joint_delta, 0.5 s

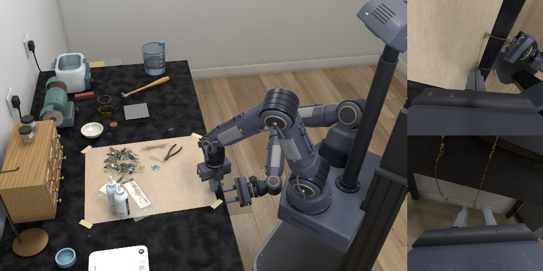R joints 10 118 38 100 -30 -71 -94, 389 214 627, 73 65 -21, 68 -65 35, 33. L joints 9 15 -7 120 -27 43 -26, 356 314 792, 0 0 -100, -51 -86 0, 0. Torso joints 393. Camera -216 1198 1936, 44 -62 -65, -81 -58 1

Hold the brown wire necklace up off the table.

R390500490451569372521500 L501505498501497493503500
